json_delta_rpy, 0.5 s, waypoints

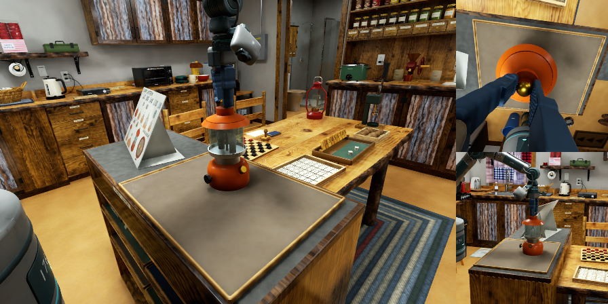R 660 67 268, 0 0 -100, -12 -99 0, 26. Camera 251 -470 388, 56 74 -37, 79 -61 -5

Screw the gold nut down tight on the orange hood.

{"arm": {"position": {"x": -8.4, "y": 3.8, "z": 0.7}, "rotation": {"roll": 0.1, "pitch": -0.1, "yaw": -41.0}, "grip": 0.25}}
